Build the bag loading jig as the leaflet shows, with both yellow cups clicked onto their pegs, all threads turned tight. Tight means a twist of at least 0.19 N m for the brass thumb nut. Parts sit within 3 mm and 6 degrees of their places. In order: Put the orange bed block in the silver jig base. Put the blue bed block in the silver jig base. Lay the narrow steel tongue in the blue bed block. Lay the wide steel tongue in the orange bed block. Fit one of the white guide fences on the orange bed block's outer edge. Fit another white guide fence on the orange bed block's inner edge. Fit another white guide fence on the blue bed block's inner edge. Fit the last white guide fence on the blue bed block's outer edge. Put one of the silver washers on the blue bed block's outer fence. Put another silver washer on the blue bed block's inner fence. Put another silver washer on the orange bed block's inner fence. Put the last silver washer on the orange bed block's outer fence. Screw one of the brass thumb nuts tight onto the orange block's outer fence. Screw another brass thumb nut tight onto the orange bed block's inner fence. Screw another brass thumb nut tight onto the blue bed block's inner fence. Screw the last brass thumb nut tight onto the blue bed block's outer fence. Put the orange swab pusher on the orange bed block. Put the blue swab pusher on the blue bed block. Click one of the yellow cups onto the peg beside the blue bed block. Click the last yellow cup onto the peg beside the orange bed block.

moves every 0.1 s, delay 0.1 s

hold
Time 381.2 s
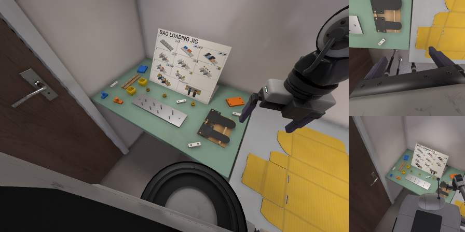C553 R561576297499600500596501472110e577537211

Re503505502
Re508512505
Re509513505
hold
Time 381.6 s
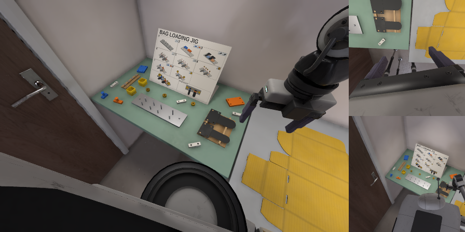C553 R561575297499600500596501472110e579540212

hold
hold
hold
B500503499
B501508496
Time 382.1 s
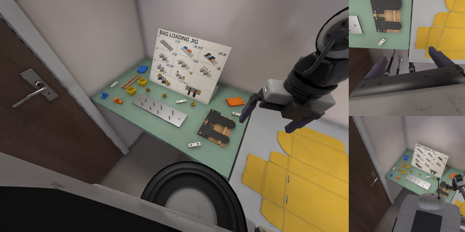C553 R561576297499600500596501472110e580542213

B502514494
B502519492
B503523490
B503527488
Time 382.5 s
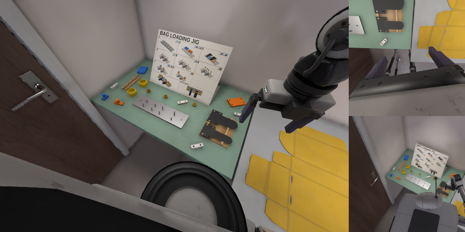C553 R561576297499600500596501472110e581541213

B504531486
B504535485
B505538484
B505541483
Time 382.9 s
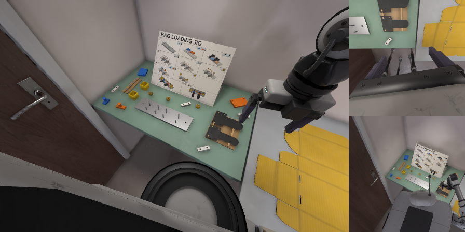C553 R561576297499600500596501472110e582542213

B506543481
B506544480
B506545480
B506546480
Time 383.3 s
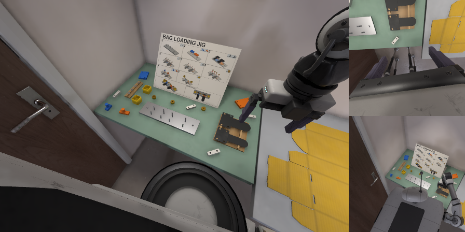C553 R561576297499600500596501472110e582542212

B506546480
B506545480
B506544481
B505542481
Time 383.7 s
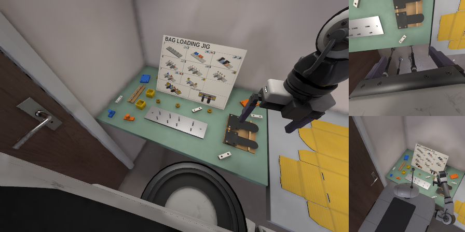C553 R561576297499600500596501472110e582542212

B505540482
B505538483
B505535485
B504531487
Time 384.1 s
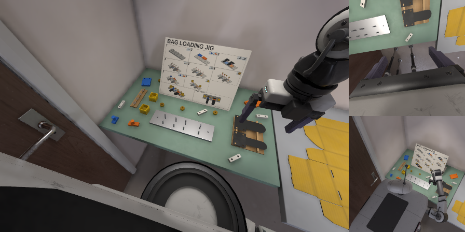C553 R561576297499600500596501472110e582542213

B503526489
B502522490
B502518492
B502513494
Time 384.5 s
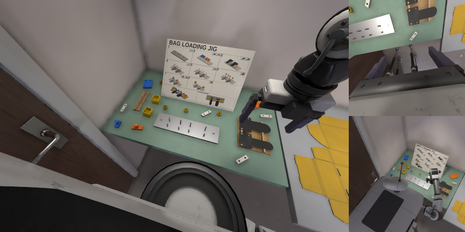C553 R561576297499600500596501472110e581541213

B501508497
hold
hold
hold
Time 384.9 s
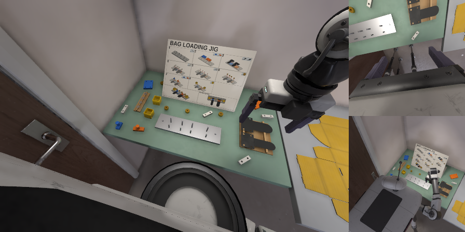C553 R561576297499600500596501472110e580541213

hold
hold
R500500501500501500493
R503503504500503500500
R507507508500507500500
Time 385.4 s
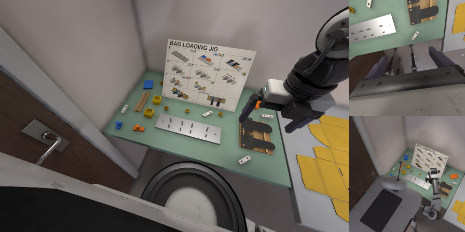C553 R561576298499600500596501472110e580541213

R514514516500515500500
R520520525500523500500
R527527533500530500500
R531531538500535499500e511501529
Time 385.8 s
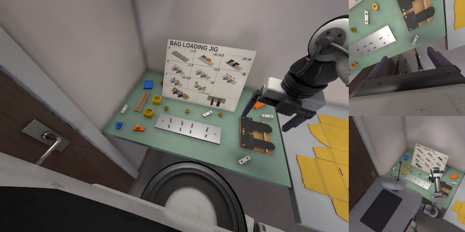C553 R568582305499600500586501449103e581540217

R534533541501538499500e515511534
R534534542501538499500
R534534542501538500500
R534534542501539500500
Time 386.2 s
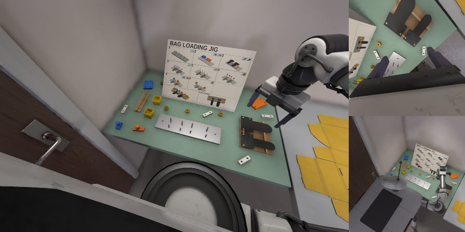C553 R581596322499600499549500413103e586543230

R534534542501539500500
R534534542500539499500
R534531544500539499500
R533527546501541499500
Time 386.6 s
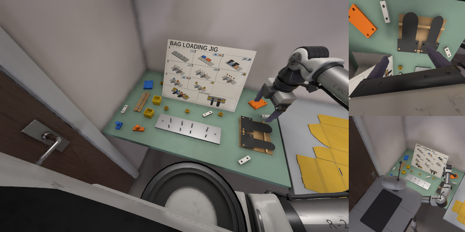C553 R595610338499600499496499400103e589546247

R533520548501542499500
R531513550501542500500
R529507551501541500500
R527503549501540499500
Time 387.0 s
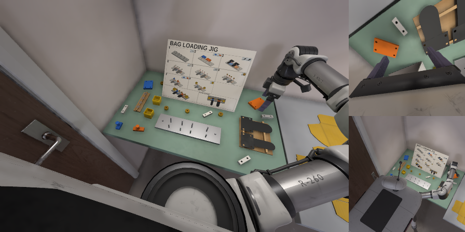C553 R608617358499600499442499419103e589552268

R522502542500534499500
R517502533500527499500
R511504521501517499500
R505504511501508500500
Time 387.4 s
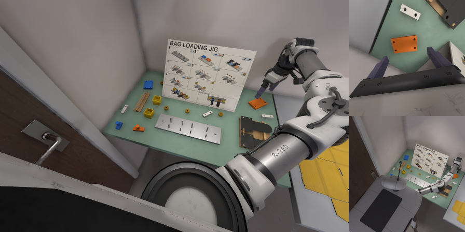C553 R617618373500600499412499452103e582557289

R502504504501503500500
hold
hold
hold
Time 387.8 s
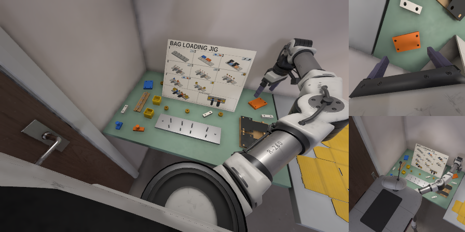C553 R618620375500600500410500456103e580559293

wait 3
R501503496500501500500
R502509492
R502520492500501500500
R501530495500501500500
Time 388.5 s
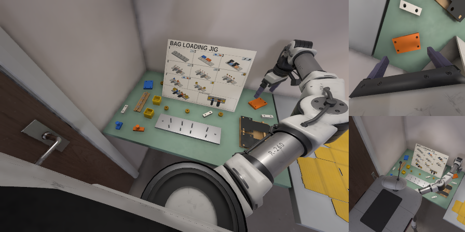C553 R618621373500600500410500457103e581559291

R500534498
R500532499
R500525500
R500517500
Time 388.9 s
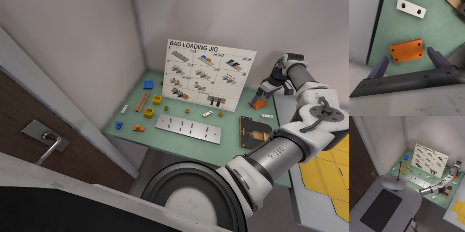C553 R618634372500600500410500457103e583565289

hold
R500502500
hold
hold
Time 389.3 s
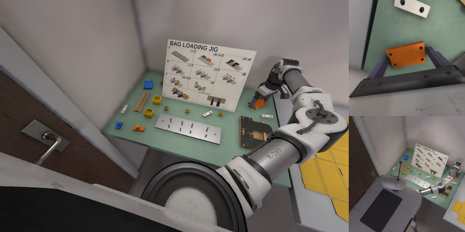C553 R618638372500600500410500457103e583567290

R500500500500500500460
R500500500500500500460
R500500500500500500460
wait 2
R500500500500500500460
R500500500500500500490
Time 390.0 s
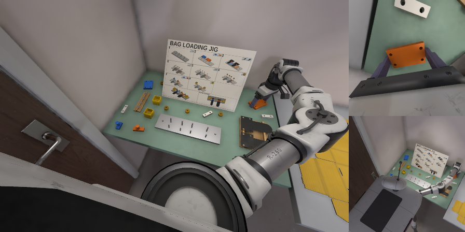C553 R618638372500600500410500457089e583567290

R500500500500500500490
R500500500500500500490
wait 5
R500493500
R500484500
R499470497500498500500
R496461492500494500500
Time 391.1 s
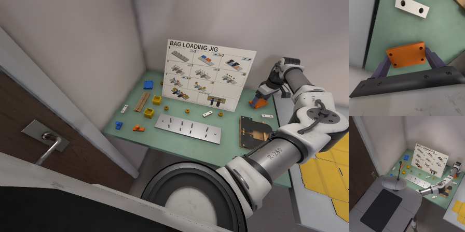C553 R618637372500600500410500457088e583566289

R491461480500487500500
R486469468499479500500
R479483457499469500500
R471493452499462500500
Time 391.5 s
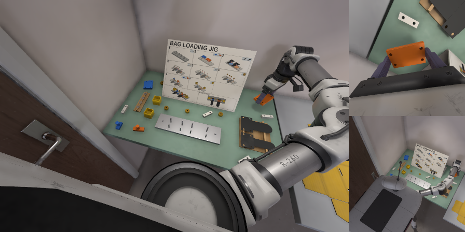C553 R615621365501600500418501442088e586556279

R460499454499458500500
R452500462499458501500
R445501471499458501500
R441501477499458501500
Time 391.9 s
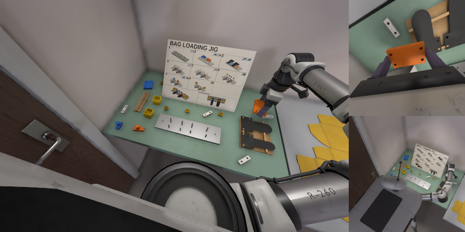C553 R600619347501600500461501408088e590551258

R438501479499459501500
R438501480499459501500
R438501481500459501500
R438501481500459501500
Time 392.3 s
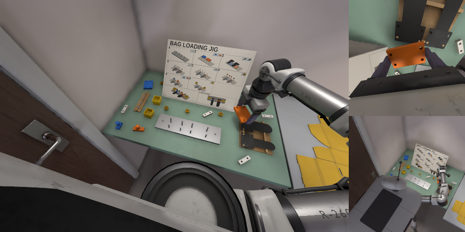C553 R576619338501600500518500402088e590550250

R438501481499459500500
R438501481499459500500
R439500481499460501500e499499512
R442501481499462501500
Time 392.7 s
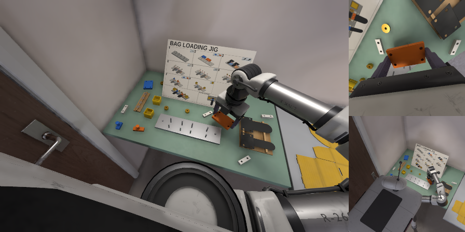C553 R551619330501600500569499427088e590550250

R451502485500467501500
R461504489500474501500
R476505493500484501500
R487506496500492500500
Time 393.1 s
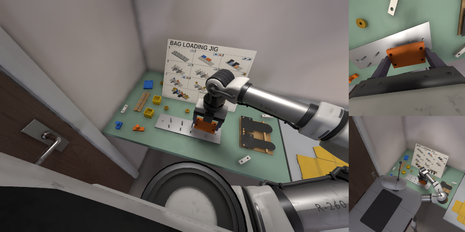C553 R531620324500600500594500466088e590550257

R496505499
R499503500
hold
hold
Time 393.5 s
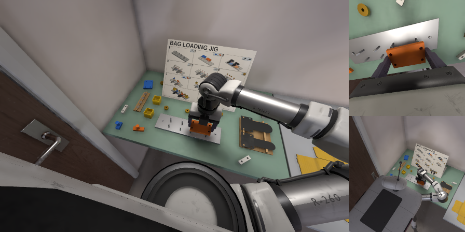C553 R528622323500600500596500473088e590551259

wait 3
R500501504500501500500
R500503507
R499506506499501501500
R499508503
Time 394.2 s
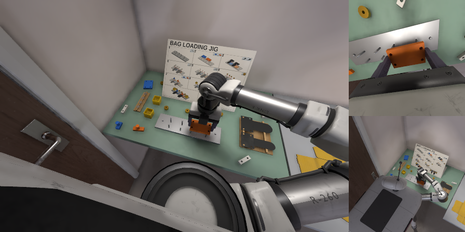C553 R528623324500600500596500472088e590551260

R500507501
R500505500
hold
R500501500
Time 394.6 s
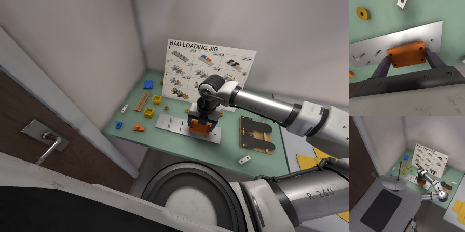C553 R527625325499600499596500471088e590553262

hold
hold
R500505500
R500511499
R500517499
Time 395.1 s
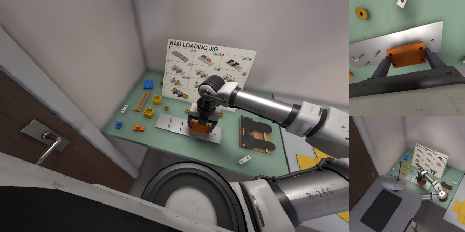C553 R528626325499600499596500471088e590553262

R500518500
R499516500
R500511500
R500506500
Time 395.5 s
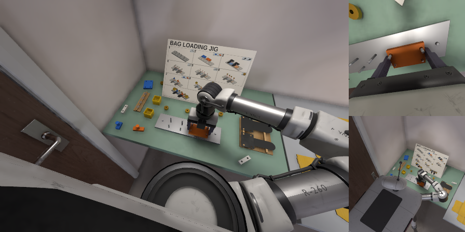C553 R527633325499600499596500471088e591557263

hold
hold
R500501500500501500515
hold
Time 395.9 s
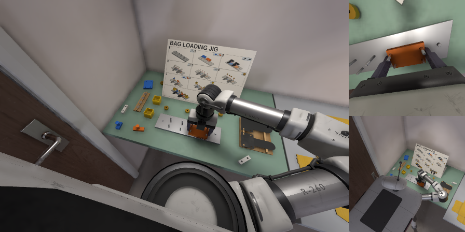C553 R527635325499600499596501471088e591557263

hold
hold
hold
hold
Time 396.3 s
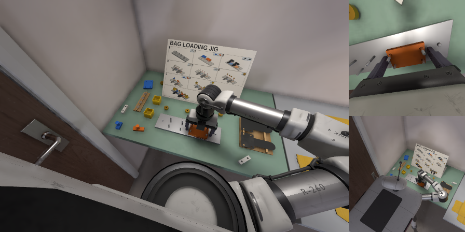C553 R527635325499600499596501471103e591557263

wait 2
R500493500
R500486500
R500477500
R499473501
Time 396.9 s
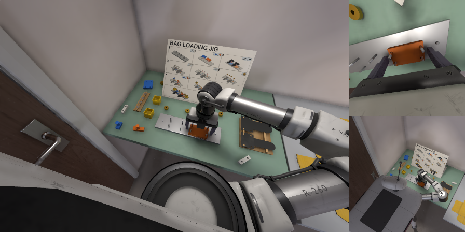C553 R527631325499600499596501471103e591556263

R493476507500499500500
R485483514500498500500
R473491525499497500500
R464495534500496500500
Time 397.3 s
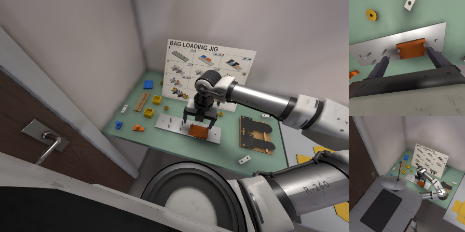C553 R525623328499600499596501472103e589552266

R457498540500495500500
R455499542500495500500
R454500543500495500500
R454500543501495501500
